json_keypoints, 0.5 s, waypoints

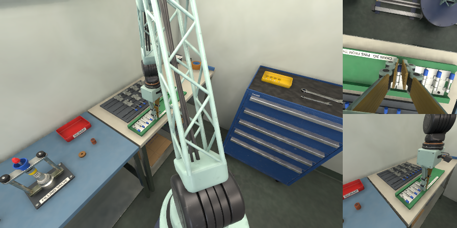R 513 -360 43, 0 0 -100, -3 100 0, 10. Camera 27 143 726, 42 -58 -70, -81 -58 0
{"arm": {"points": [512.8, -359.7, 162.8, 513.5, -375.0, 42.8, 512.5, -344.8, 42.7]}}

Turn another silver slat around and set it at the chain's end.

{"arm": {"points": [514.5, -360.0, 169.6, 515.1, -381.9, 49.6, 513.7, -338.4, 49.6]}}
